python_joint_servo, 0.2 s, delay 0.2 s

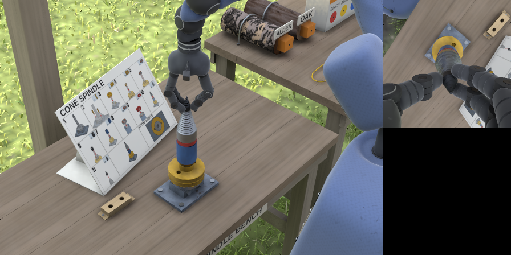R joints 134 29 -115 117 -70 32 140, 650 -96 330, 1 1 -100, 82 57 1, 11, tips 0 -17 175, 15 15 177, -15 17 178. Torso joints 571. Base. Camera -255 856 1297, 53 -57 -62, -73 -69 1
arm.servo_j([2.330, 0.515, -2.013, 2.037, -1.229, 0.555, 2.435])
arm.gripper.move(0.011)
arm.move_thumb(0.000, -0.017, 0.175)
arm.move_index(0.015, 0.015, 0.177)
arm.move_middle(-0.015, 0.017, 0.178)
torso.move(0.571)
base.move(0.000, 0.000, 0.000)

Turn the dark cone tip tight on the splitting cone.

arm.servo_j([2.333, 0.515, -2.013, 2.035, -1.231, 0.557, 2.430])
arm.gripper.move(0.027)
arm.move_thumb(0.000, -0.026, 0.176)
arm.move_index(0.015, 0.025, 0.178)
arm.move_middle(-0.015, 0.025, 0.178)
